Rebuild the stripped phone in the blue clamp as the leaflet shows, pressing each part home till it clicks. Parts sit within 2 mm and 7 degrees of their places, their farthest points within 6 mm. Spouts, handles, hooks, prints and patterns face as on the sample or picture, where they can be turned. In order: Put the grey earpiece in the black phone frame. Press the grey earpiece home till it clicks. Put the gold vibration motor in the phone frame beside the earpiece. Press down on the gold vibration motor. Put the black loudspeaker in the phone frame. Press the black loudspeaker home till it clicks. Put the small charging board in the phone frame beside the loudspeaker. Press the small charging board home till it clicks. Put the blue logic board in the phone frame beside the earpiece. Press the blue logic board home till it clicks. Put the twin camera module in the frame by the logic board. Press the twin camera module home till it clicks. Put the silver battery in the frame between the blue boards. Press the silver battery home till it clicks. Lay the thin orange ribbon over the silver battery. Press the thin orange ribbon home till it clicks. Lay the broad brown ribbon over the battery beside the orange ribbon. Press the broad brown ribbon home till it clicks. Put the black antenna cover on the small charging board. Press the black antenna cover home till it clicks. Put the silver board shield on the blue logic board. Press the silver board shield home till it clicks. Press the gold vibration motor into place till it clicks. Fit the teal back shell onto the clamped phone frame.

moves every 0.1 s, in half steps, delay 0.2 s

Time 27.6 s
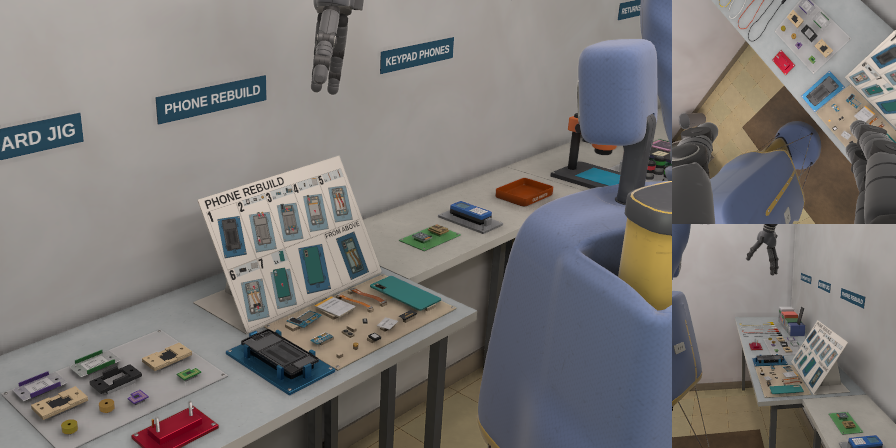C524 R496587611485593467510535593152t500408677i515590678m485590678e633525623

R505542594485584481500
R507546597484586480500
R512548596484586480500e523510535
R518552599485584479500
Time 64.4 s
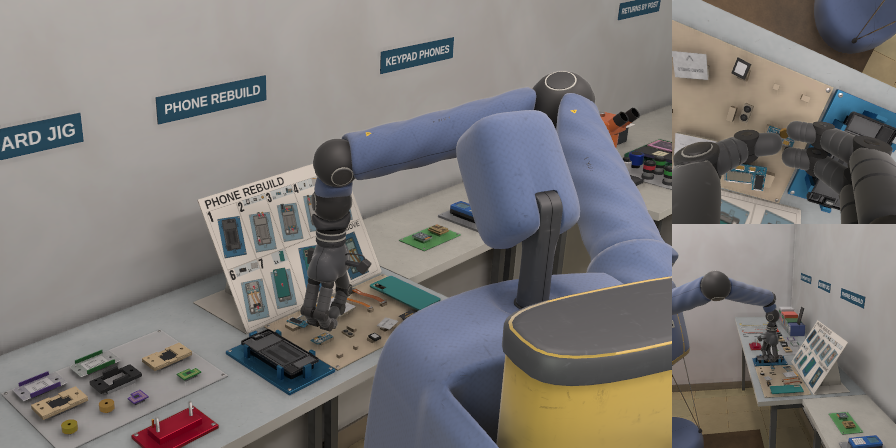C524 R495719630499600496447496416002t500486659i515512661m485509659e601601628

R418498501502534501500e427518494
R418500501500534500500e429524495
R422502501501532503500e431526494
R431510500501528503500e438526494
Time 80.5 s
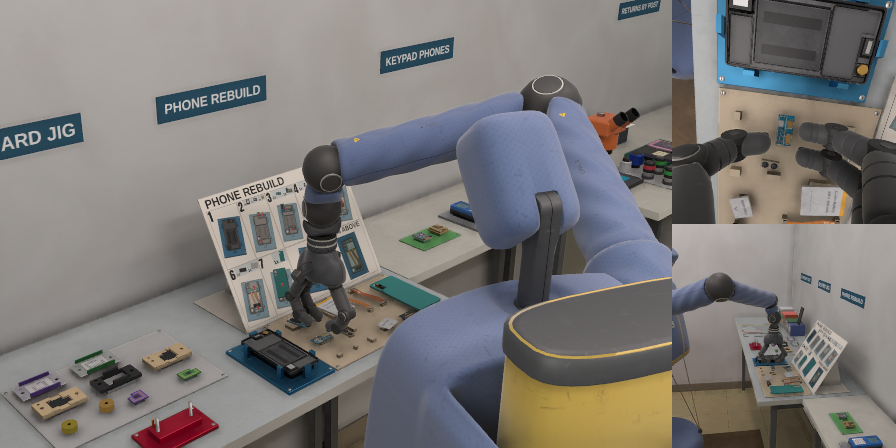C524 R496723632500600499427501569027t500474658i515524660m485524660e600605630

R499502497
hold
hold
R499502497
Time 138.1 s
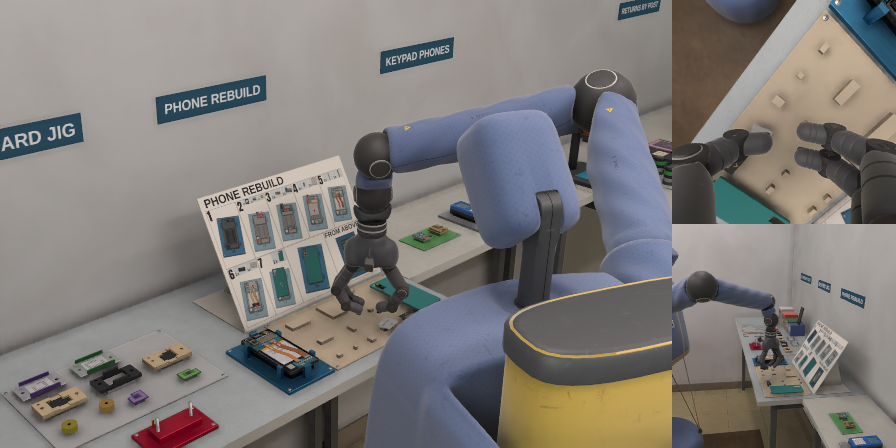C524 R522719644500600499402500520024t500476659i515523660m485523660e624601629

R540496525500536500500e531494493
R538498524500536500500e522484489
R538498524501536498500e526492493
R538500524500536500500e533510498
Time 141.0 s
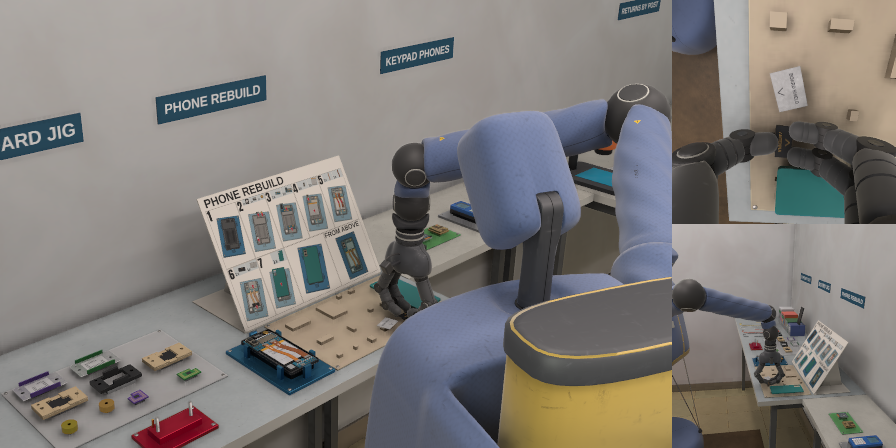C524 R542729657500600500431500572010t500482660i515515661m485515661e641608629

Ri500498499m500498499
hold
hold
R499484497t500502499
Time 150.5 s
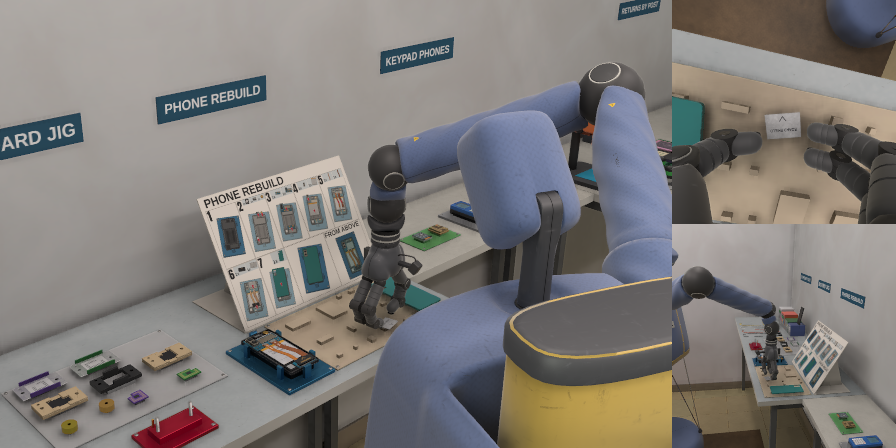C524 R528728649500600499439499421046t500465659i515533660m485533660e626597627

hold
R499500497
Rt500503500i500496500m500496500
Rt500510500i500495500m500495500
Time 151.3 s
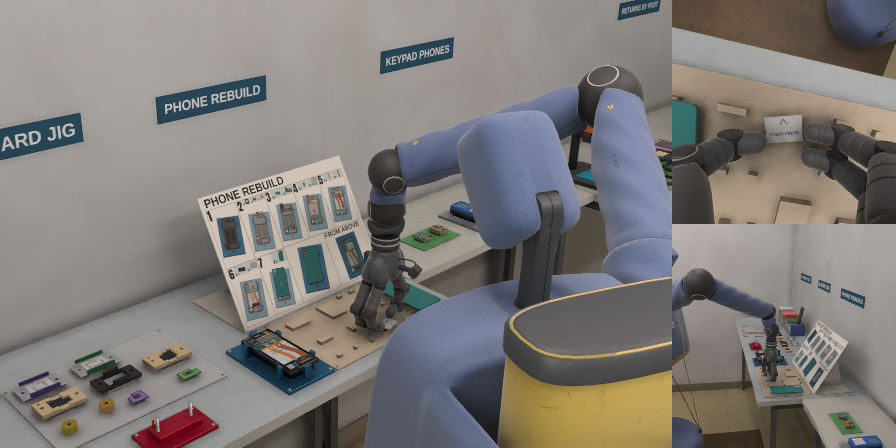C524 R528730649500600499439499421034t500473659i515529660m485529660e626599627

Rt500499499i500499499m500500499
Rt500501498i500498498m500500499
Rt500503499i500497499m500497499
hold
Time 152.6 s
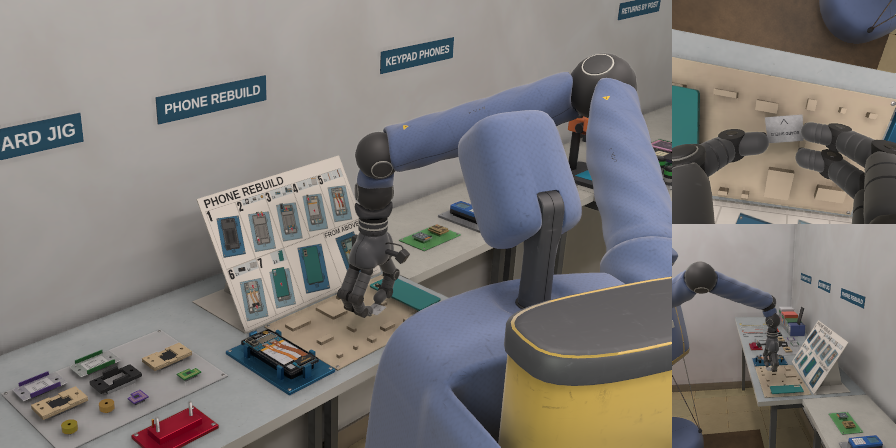C524 R516719644500600500435500424031t500472659i515528660m485524659e614593625

R399498457500514500500e408514497
R398498459500514500500e409514495
R398498459501514503500e410516494
R400498459501512503500e412514488
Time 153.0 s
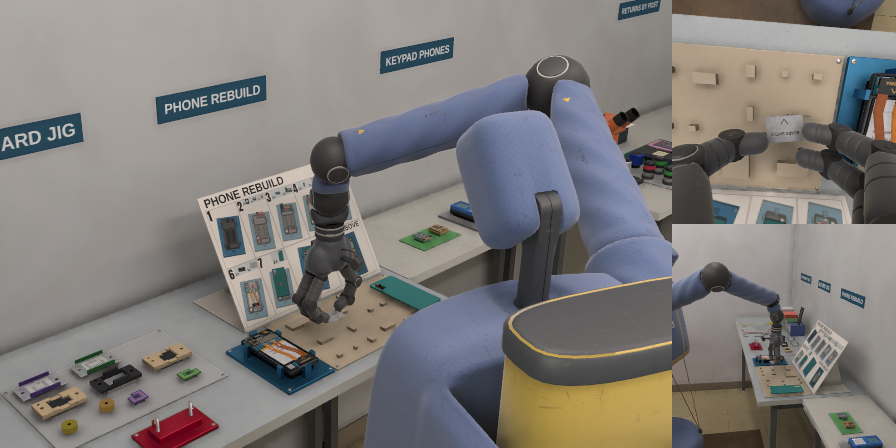C524 R497719637501600500428500431031t500472659i515528660m485523659e599594625

R408502460500512500500
R416504463500512500500
R444512477501508503500
R472516489
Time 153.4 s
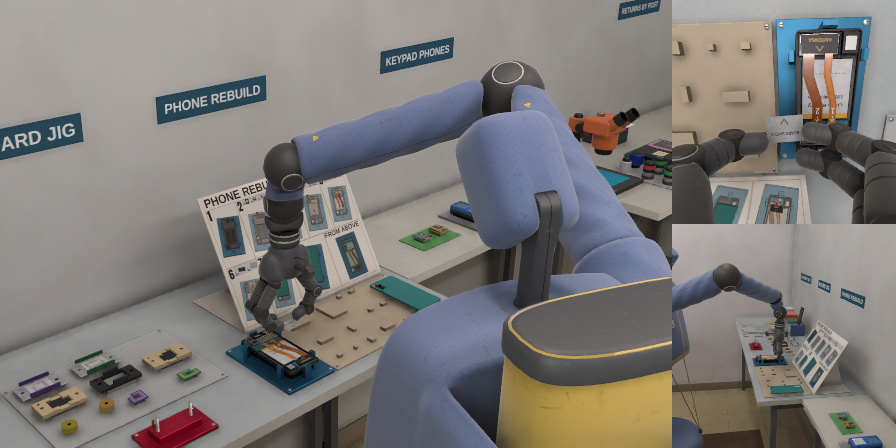C524 R475719629501600500421500439031t500472659i515528660m485523659e578597622

R491510494
R497502497500500500500
hold
hold
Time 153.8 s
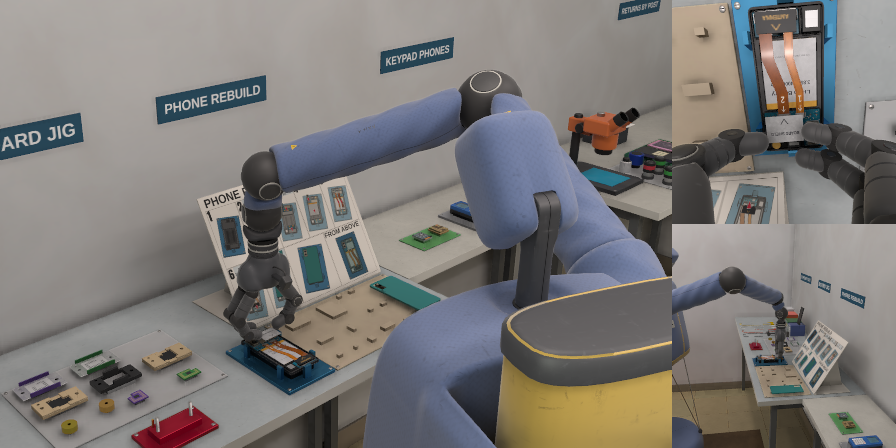C524 R467722626500600500419500442031t500472659i515528660m485523659e571600621

R501500498
R501502498
R501504498
R501504498t500502499
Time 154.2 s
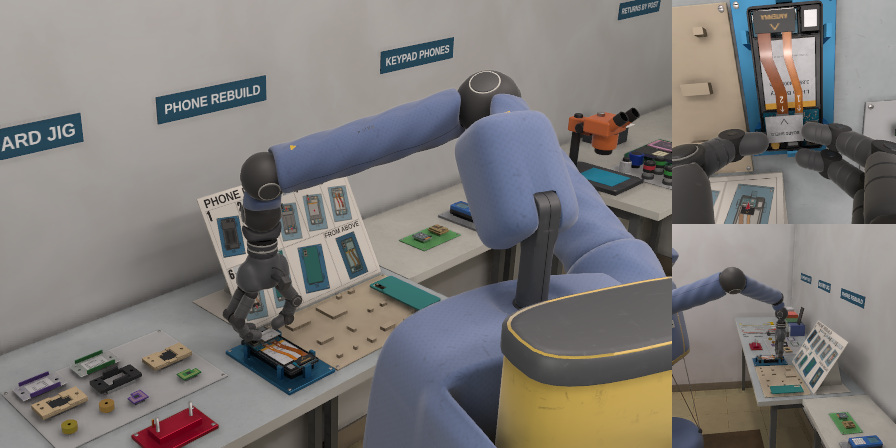C524 R467723626500600500419500442031t500472659i515528660m485523659e571600621

Rt500501500i500499500
R499498497t500499500i500501500m500501500
Rt500498500i500502500m500502500
Rt500496500i500504500m500504500
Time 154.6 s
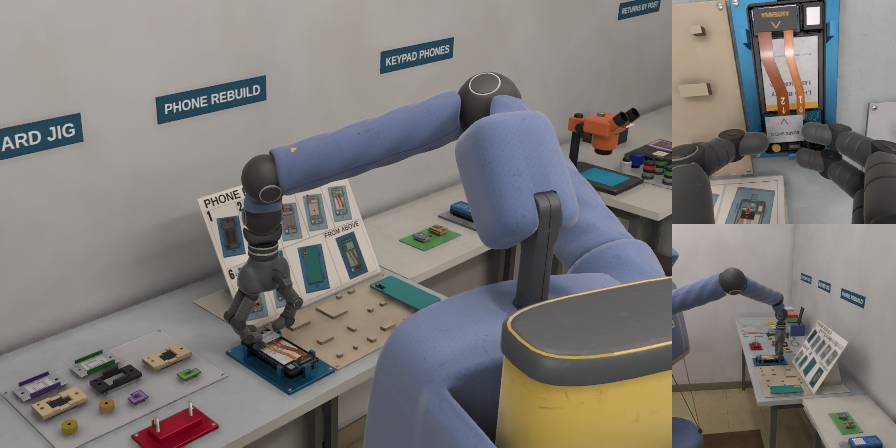C524 R468724626500600500419500442031t500472659i515528660m485523659e571601621

Rt500494500i500505500m500507501
Rm500507501
Ri500502500
Rt500499500
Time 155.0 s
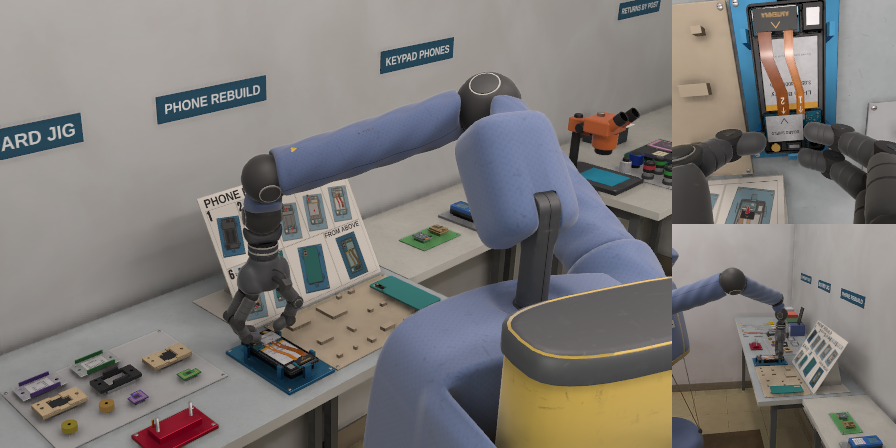C524 R468724626500600500419500442038t500469659i515531660m485527659e571601621

hold
hold
Ri500501500
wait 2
R507494499
R515490500500502500500
R533490505500506500500
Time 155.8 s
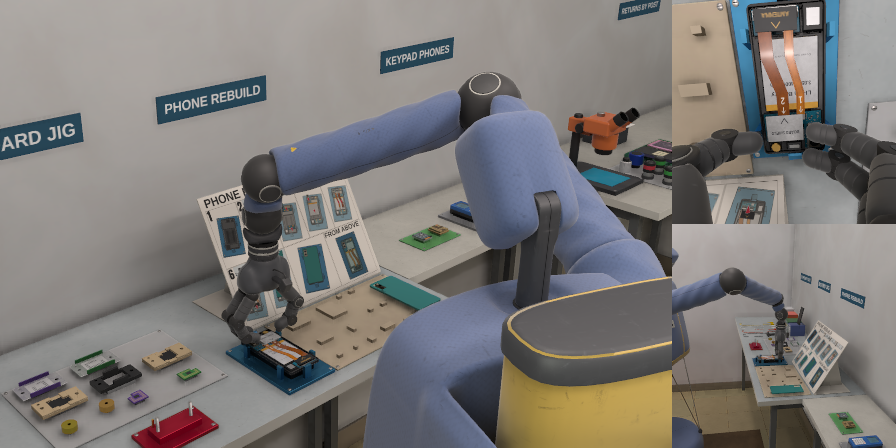C524 R468724626500600500419500442044t500466659i515532660m485532660e571601621

R545496507500506500500e539496511
R533508505
R511516500500502500500
R499522497
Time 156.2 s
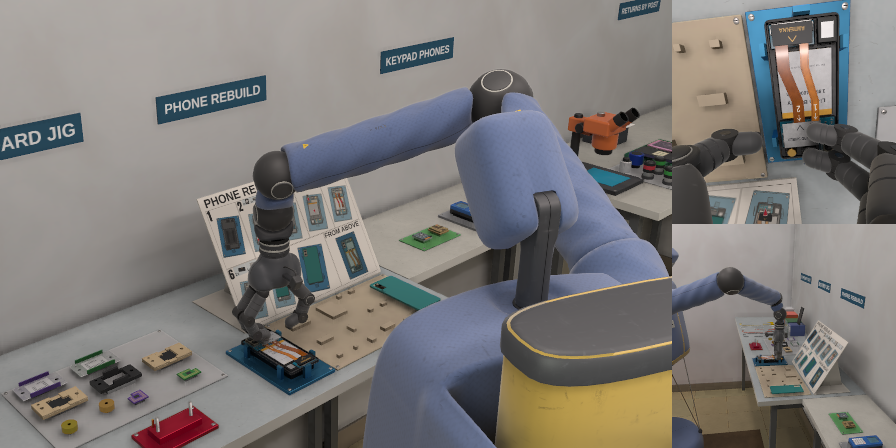C524 R475723627500600500417500444044t500466659i515533660m485532660e579600623

R499520497i500500501
R500524500i500501502m500502502
R502528501i500502503m500503504
Ri500503504m500504505
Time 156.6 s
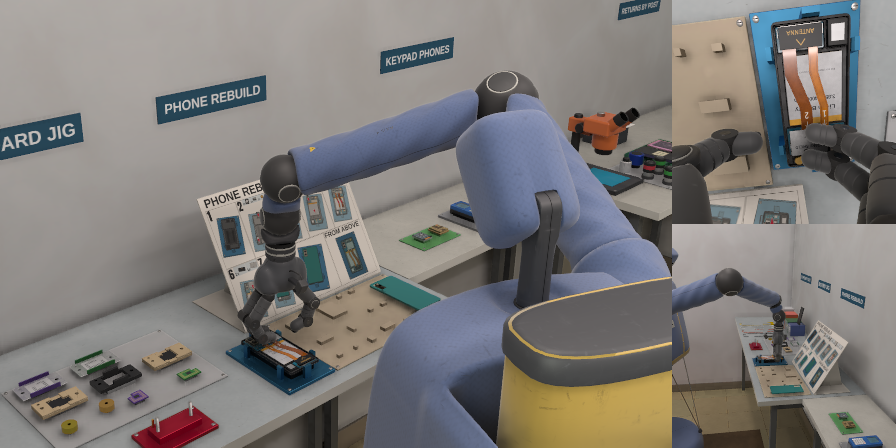C524 R475725627499600499417499445042t500466659i515531658m485530657e579601624

Ri500503506m500505506
Ri500504506
Ri500504507m500506507
Rt500499500i500506507m500508507
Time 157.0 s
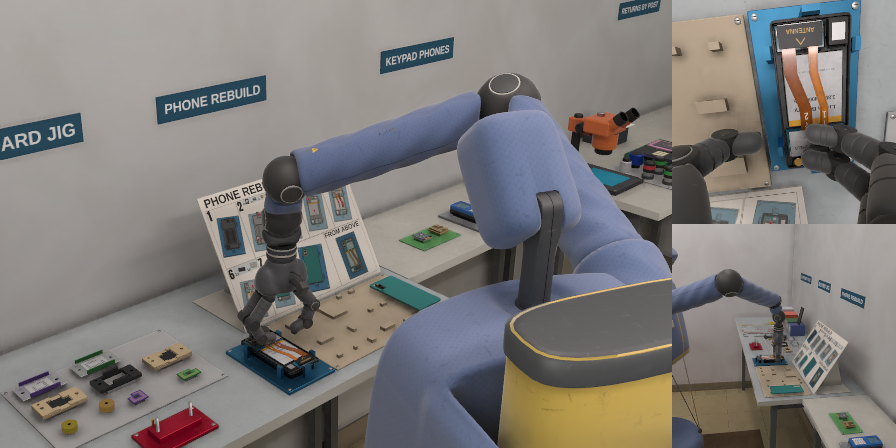C524 R475726627498600499417497444042t500466659i515531656m485530656e580603625

R502514501m500509508
R502506501i500507508
R500498500m500509507
R498492499i500506506m500509506
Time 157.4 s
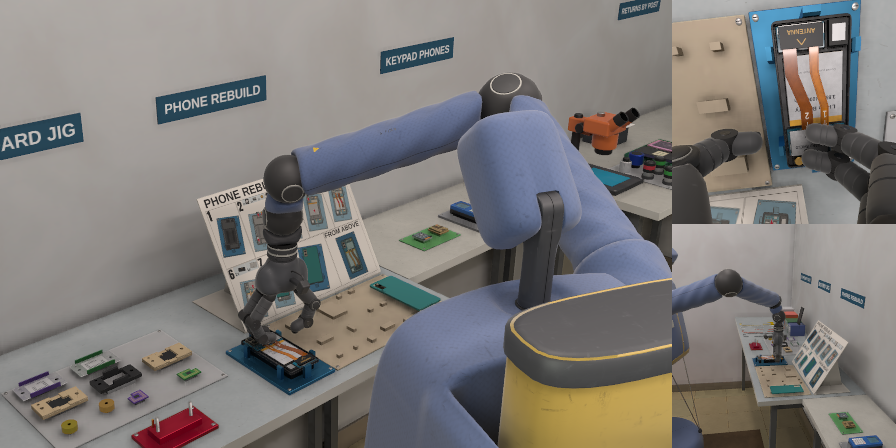C524 R476725627498600499417497444044t500465659i515532658m485531658e581602625

R493494508504498495500
R486496518505494493500i500504502m500506502
R482498534505492493500i500503500m500503500e456492482
R477500545505490493500i500501499m500498498
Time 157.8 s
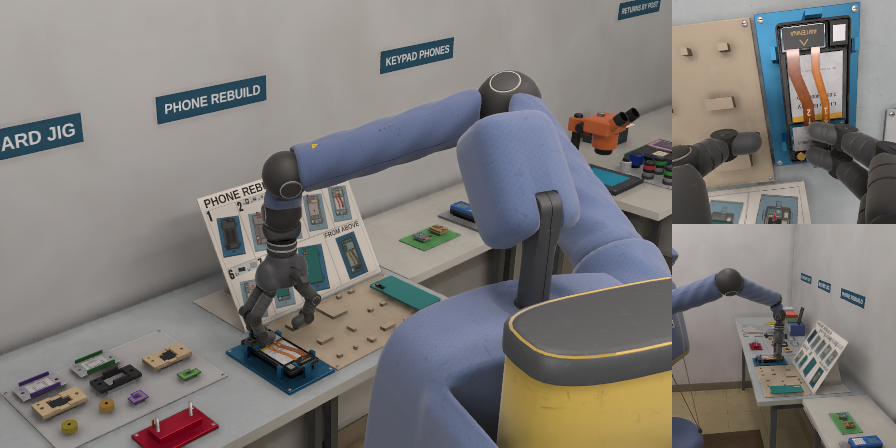C524 R476723628499600499417499444049t500465659i515536664m485537664e580601624

R482504538507492494500i500500498m500495496
R489510521506494496500i500499498m500494496
R496510509
R499508502t500500501i500498499
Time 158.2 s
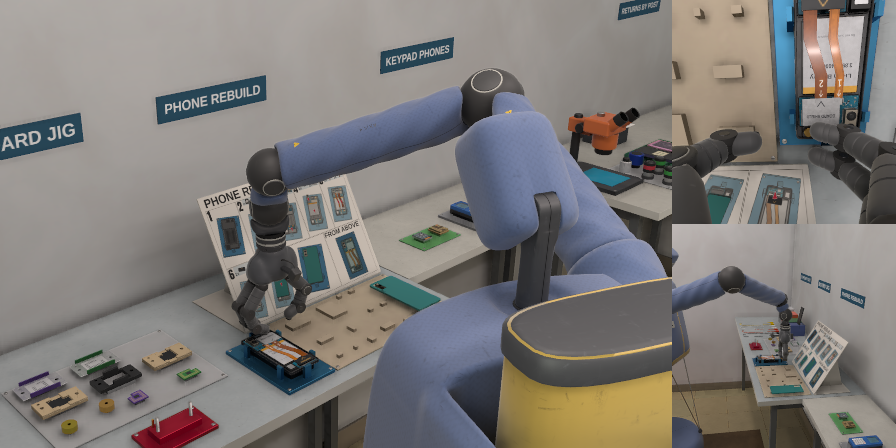C524 R472723636503600502421504438050t500465659i515537662m485538663e572599621

R501508498i500498500
R501512498t500501500
R501516498i500497501
R503522499t500500499
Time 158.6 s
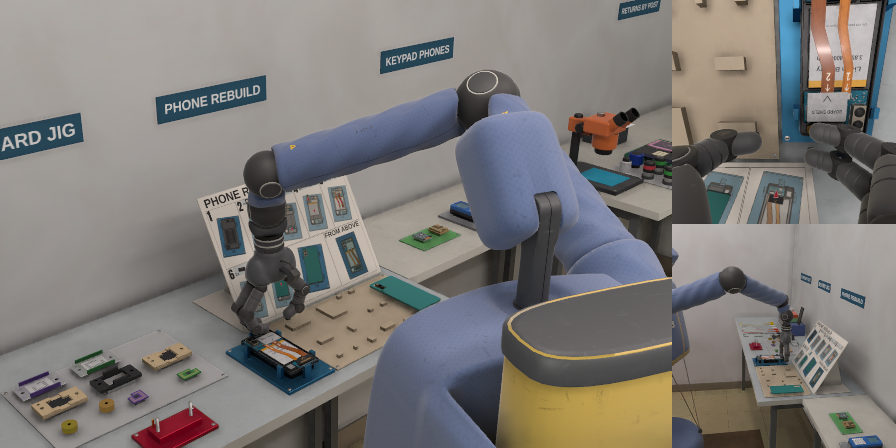C524 R471725638504600503422505437048t500465659i515536660m485534660e570600620

R504526502
R504530502i500499505
R506528502
Ri500499508
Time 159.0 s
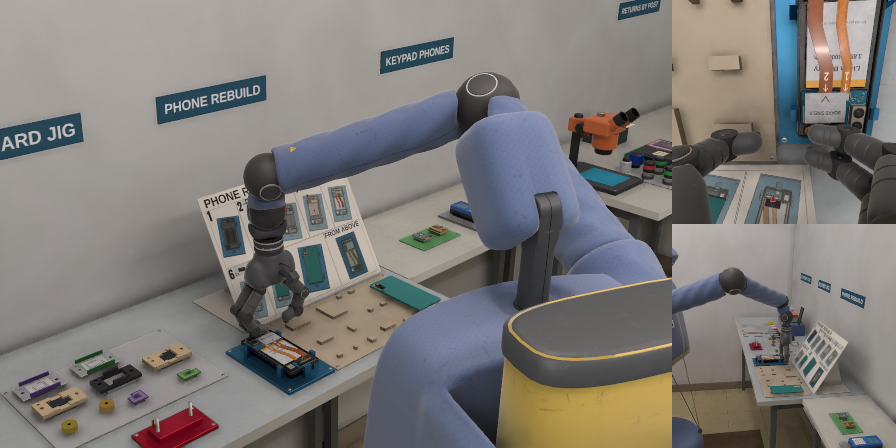C524 R471726637503600502422504437046t500465659i515534656m485534660e570602621

hold
Ri500499509
R507522503i500499510
R506512502i500499511
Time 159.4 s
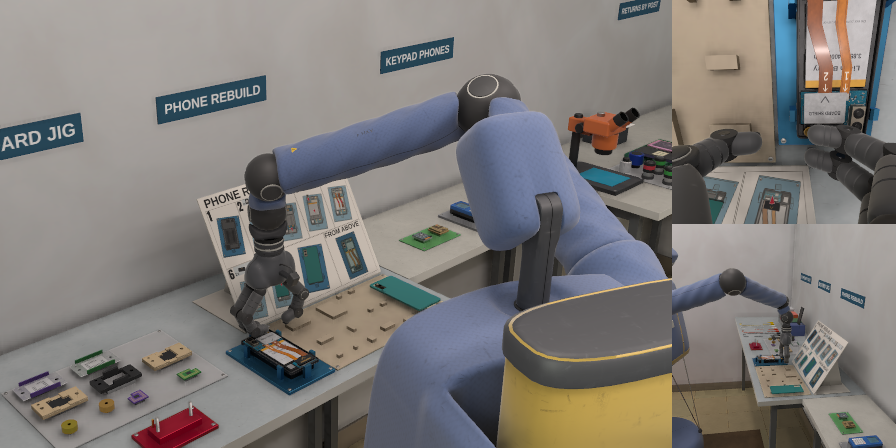C524 R471726637502600501422502437046t500465658i515533654m485534660e571602622

R507502503i500500512
R510490506i500501511
R513480510e499480491
R519482512
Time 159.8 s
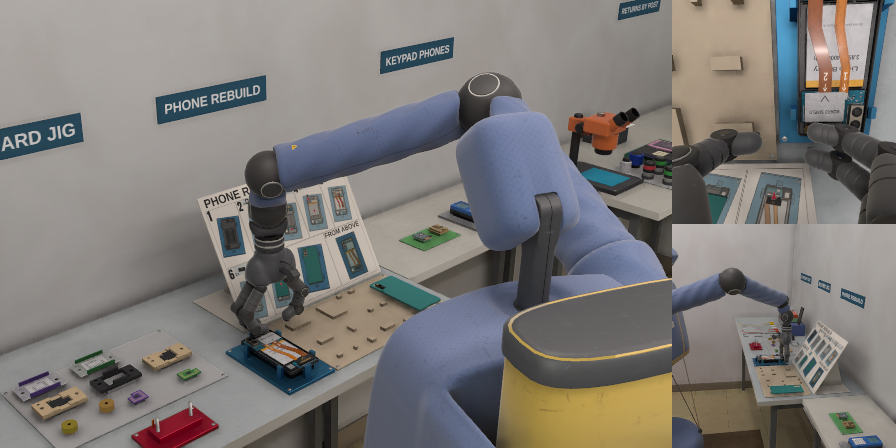C524 R471724637503600501422503437047t500465658i515534661m485534660e571602621

R520484510i500498499
R511488505i500499494
R503492499i500499493
hold
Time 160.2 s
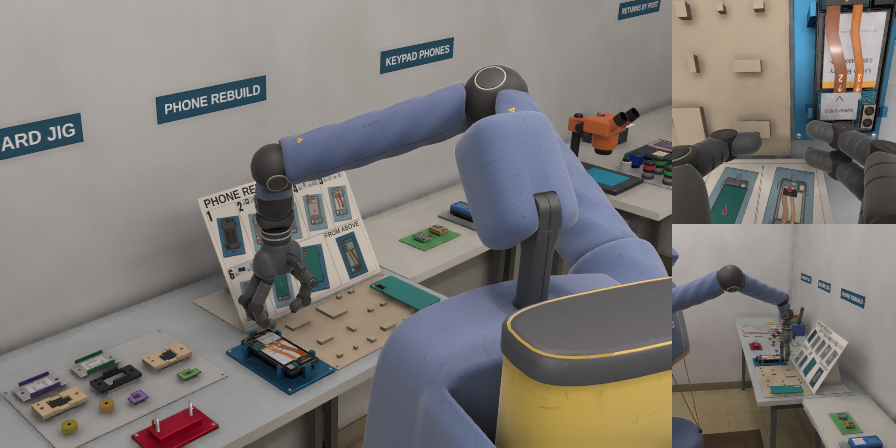C524 R475721641504600503422505438046t500465658i515534667m485534660e574598621

R498498499
R500498500
R506498507499498502500
R510496517497496501500
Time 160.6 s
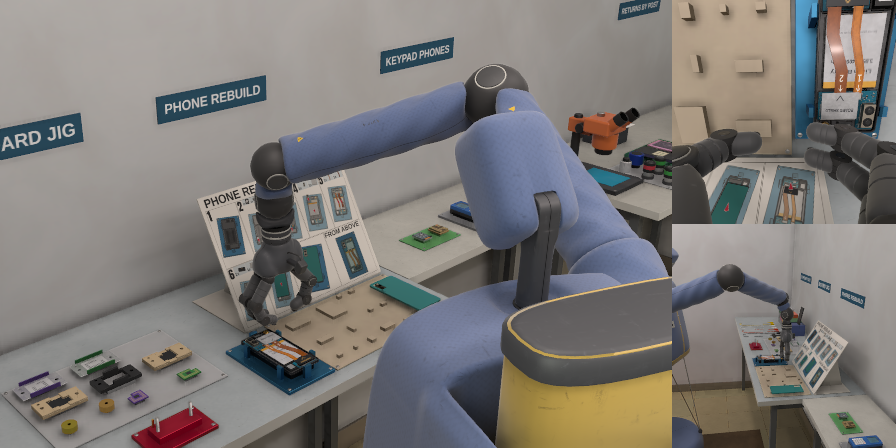C524 R475721641504600504422505437046t500465658i515533661m485534660e574597620

R520494532497492503500
R525492540496490505500
R524492538496492505500
R514494523497494503500
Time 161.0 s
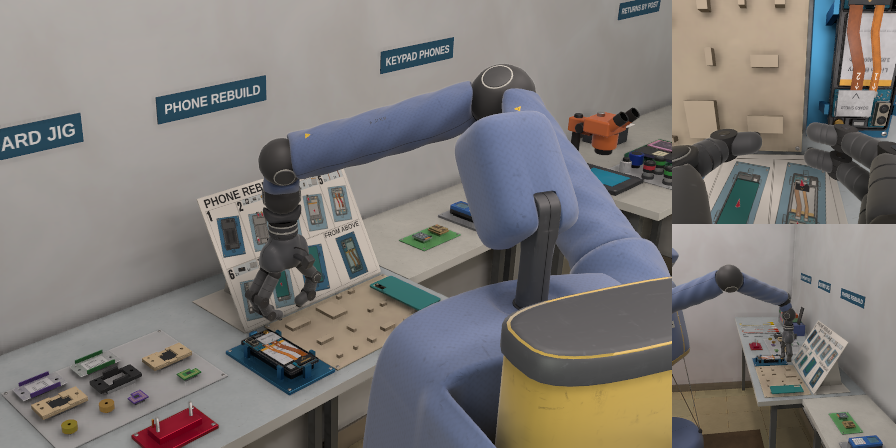C524 R478720646502600502425502434046t500465658i515533660m485534660e577598622

R507496509
R500498500
hold
R499498497
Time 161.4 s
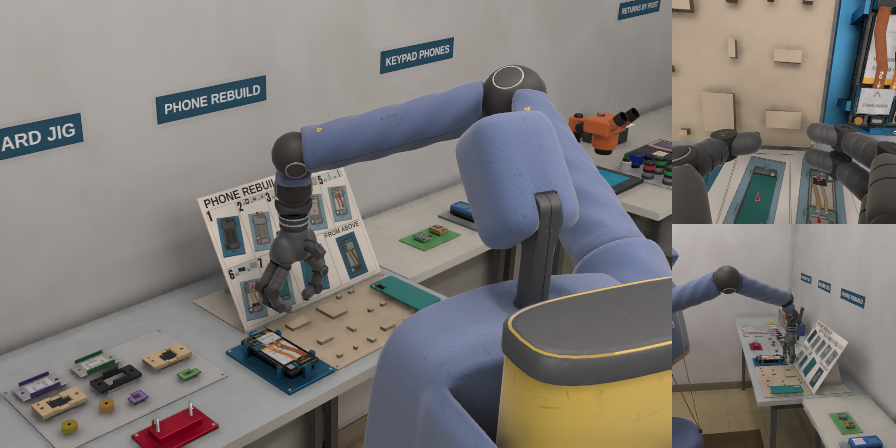C524 R481720651500600499427499431046t500465658i515533660m485534660e582598623

R499498497t500497503i500505505m500505505
R494498489500496500500t500494509i500508510m500508510
R488498478499492502500t500494509e491498496
R479496461498488504500
R473494450496484505500t500498503i500501502
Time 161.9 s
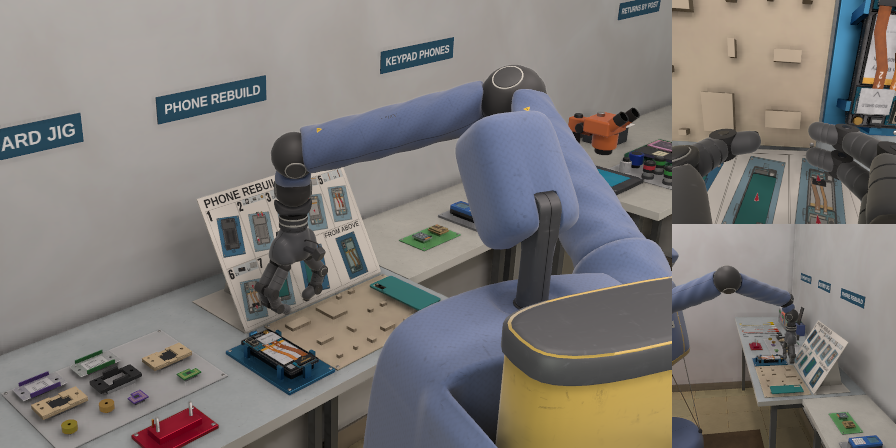C524 R481720650500600499428499430053t500462662i515538665m485538665e582598623

R468496446494480504500t500497503m500500501
R468498446494480504500t500499501
R468498446494482504500t500501499
R468498446494482504500t500501499
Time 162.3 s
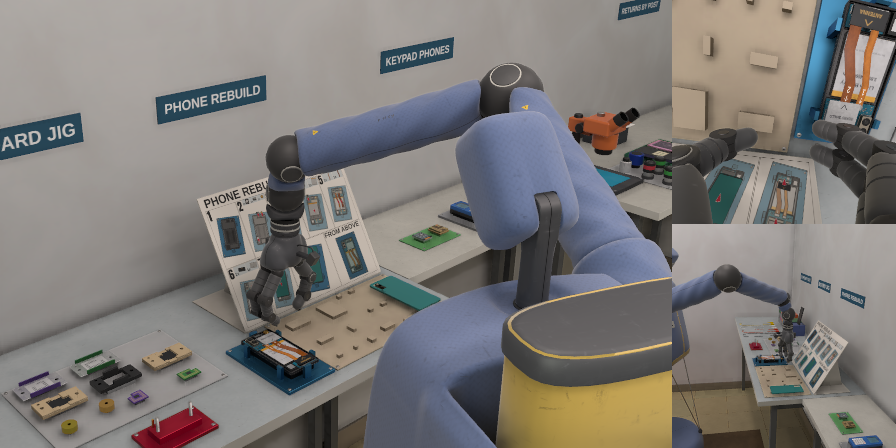C524 R475719640497600496437496423062t500457669i515542671m485542670e580597622

R470498447495480502500e474502494
R472496447495482502500e477500493
R475496460497486503500e484502496
R483498472497490503500
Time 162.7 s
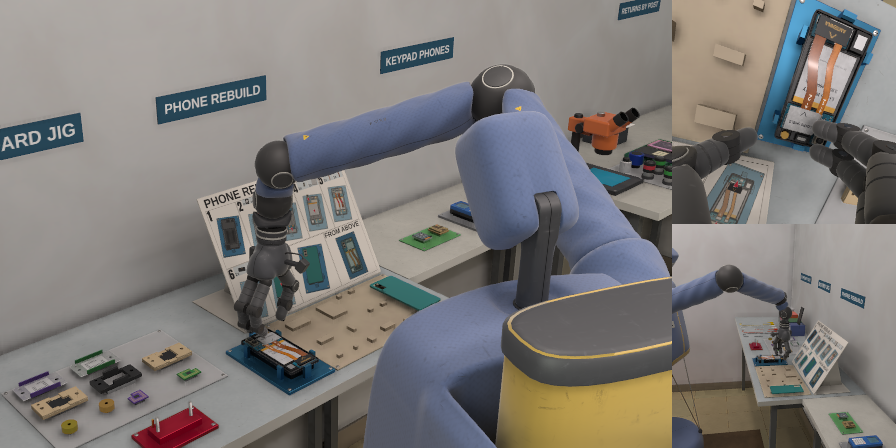C524 R468719629496600492449491414062t500458669i515542671m485542671e576597621

R491496485
hold
R499498497
hold
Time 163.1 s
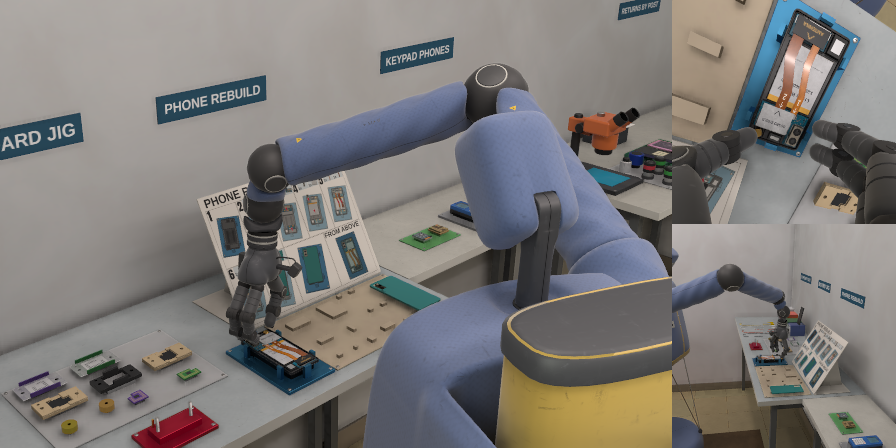C524 R464719623495599489456488411062t500457669i515542671m485542671e574597620

hold
R501502498
R501506498
hold
R499500497
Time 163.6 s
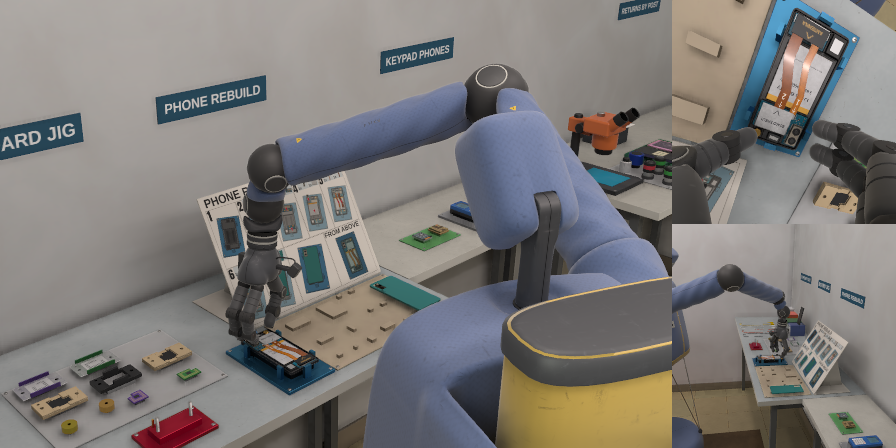C524 R465720622495599489456488411062t500457669i515542671m485542671e574598621

R497500497
R498500495
R498498495
hold
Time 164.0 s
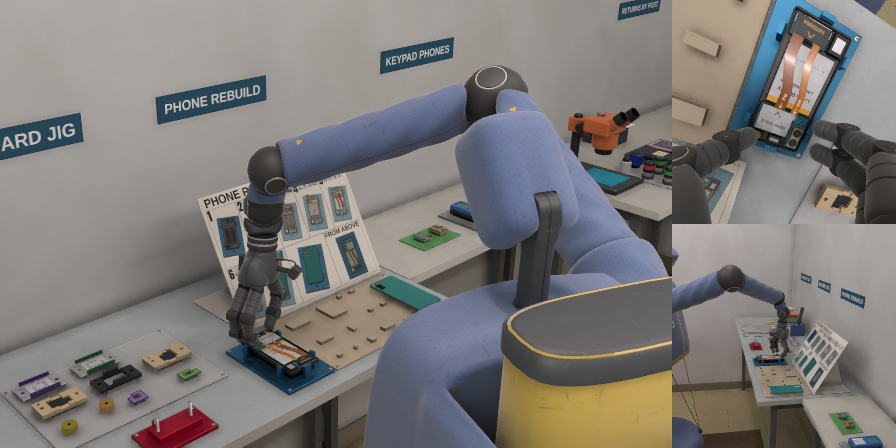C524 R464720622495599489456488411062t500457669i515542671m485542671e574598621

R497498497
hold
R500498496
hold
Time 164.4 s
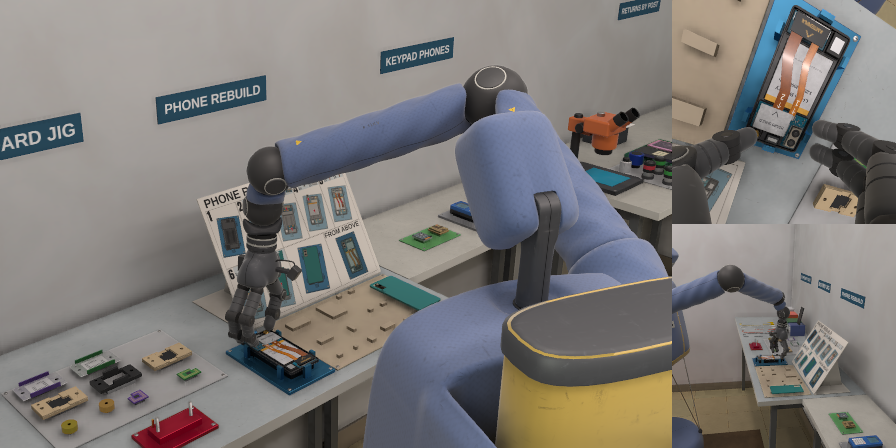C524 R464720622495599489456488411062t500457669i515542671m485542671e573598621

hold
hold
R498498499500502500500
R496498498500504500500
R496498498500508500500
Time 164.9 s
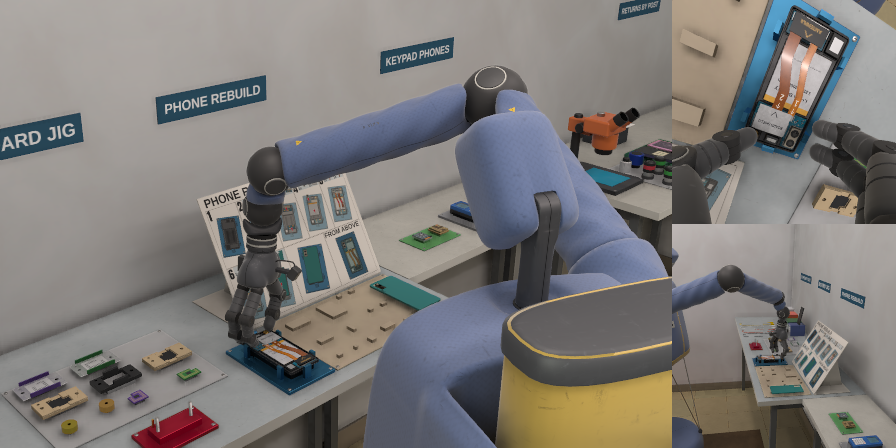C524 R464720622495599489456488411062t500457669i515542671m485542671e573598621

R497498497500510500500
R496498498500510500500
R496498498500510500500
R494498498500510500500
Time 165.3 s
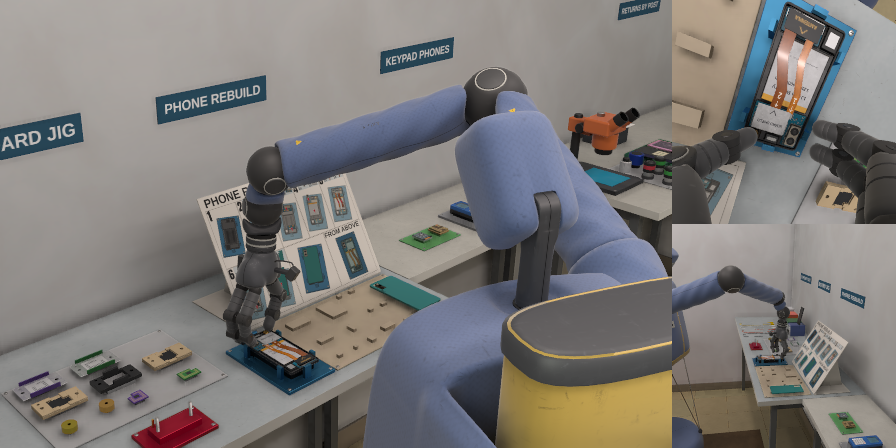C524 R464720622494599489451488414062t500457669i515542671m485542671e574599621

R495498496500510500500
R497498497500508500500
R496498498500508500500
R496496498500506500500
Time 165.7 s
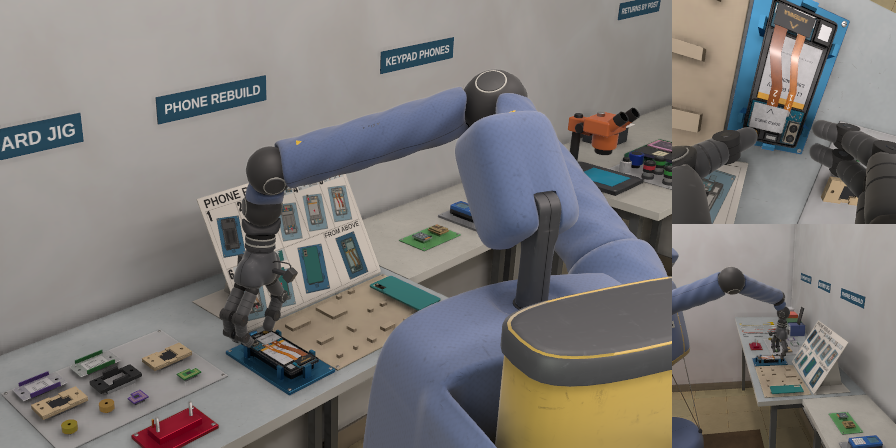C524 R463721622493599490445487418062t500457669i515542671m485542671e574600622

hold
R499494497
R500494496
R500494496
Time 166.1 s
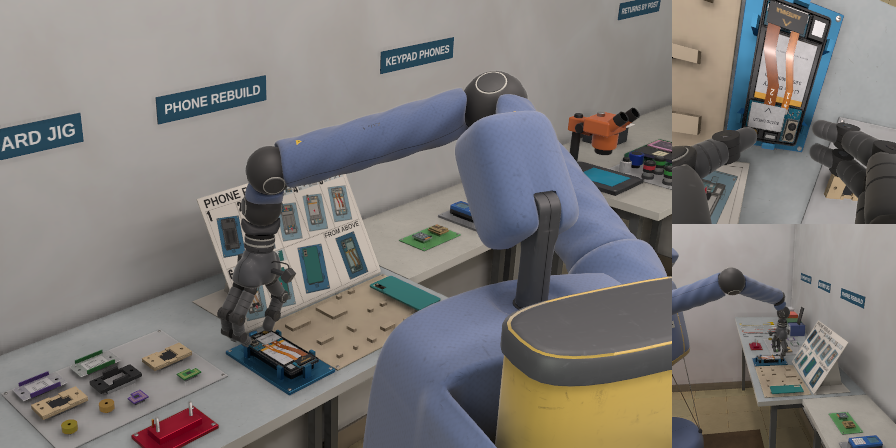C524 R462720622493599490441487420062t500457669i515542671m485542671e574601622

R497494497
R497494497
R497494497
hold
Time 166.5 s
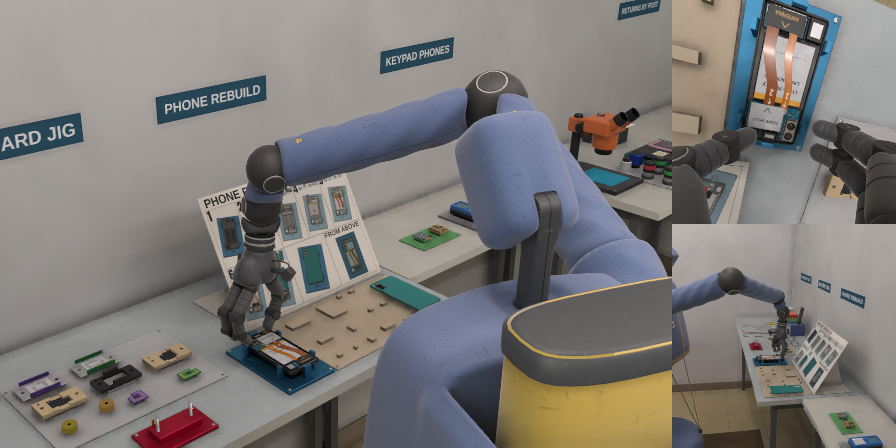C524 R462719622493599490442487420062t500457669i515542671m485542671e574600622

hold
hold
R501498498
R503498499501502498500
R503498503501504498500
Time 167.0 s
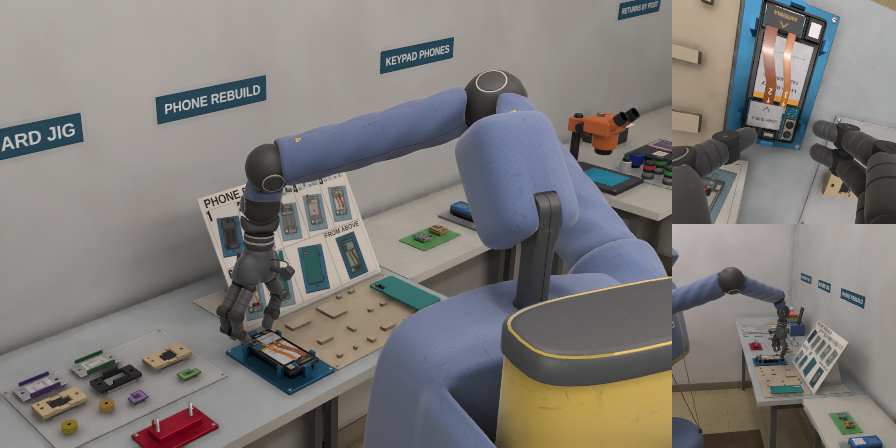C524 R462719622493599490442487420062t500457669i515542671m485542671e574600622

R503498508500506500500
R506498511500508500500
R505498513500510500500e507502503
R503498508
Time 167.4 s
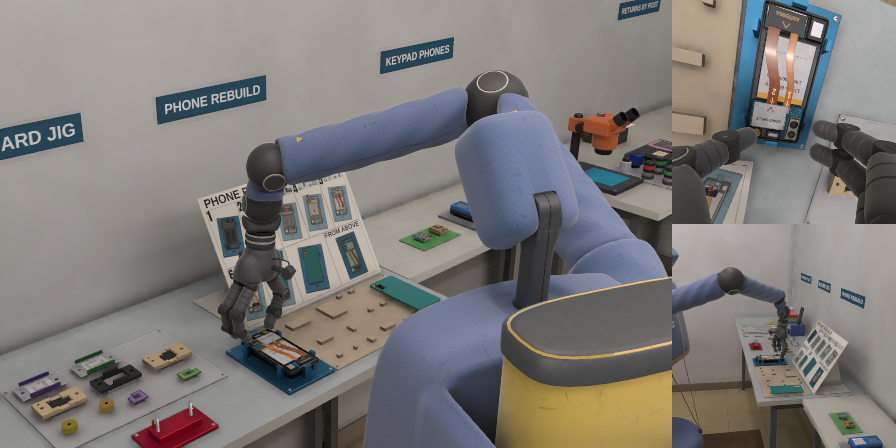C524 R463719623493599490439488422062t500457669i515542671m485542671e574600622

hold
hold
R508496490
R518496482
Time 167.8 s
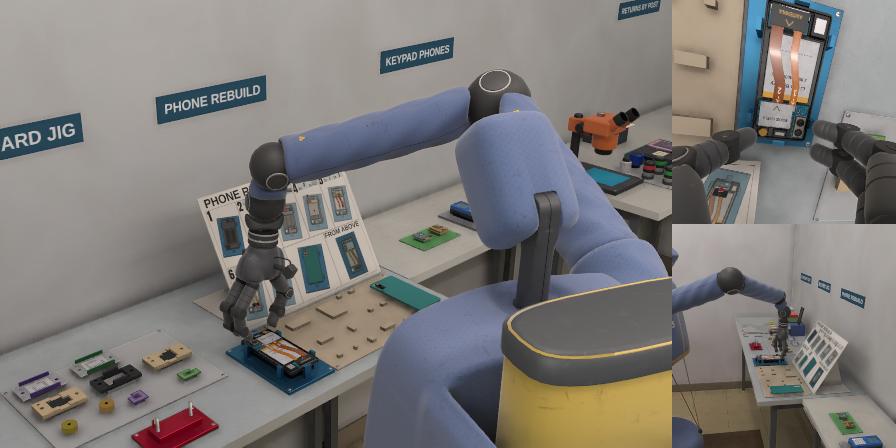C524 R464719625492599490436488424062t500457669i515542671m485542671e576600622

R533496472
R541496467
R536496469
R524496477500500500500
